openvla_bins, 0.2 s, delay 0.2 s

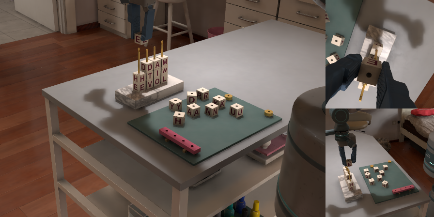R -79 -226 1397, -2 88 47, -74 -33 58, 29. Base. Camera 679, 2 -88 -47

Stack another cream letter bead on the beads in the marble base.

128 128 128 128 128 128 72 128 128 128
